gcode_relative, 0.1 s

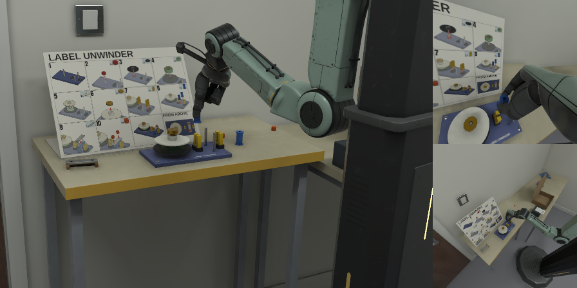R 553 -9 973, 23 20 -95, 64 -76 0, 4, tips 19 40 148, 22 72 150, 8 54 76, -13 51 67. Base. Camera -688 893 1372, 75 -59 -31, -61 -79 4

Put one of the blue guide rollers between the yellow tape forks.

G91 G1 X0.3 Y-8.4 Z-2.7 A0.0 B0.0 C0.0 S0.0
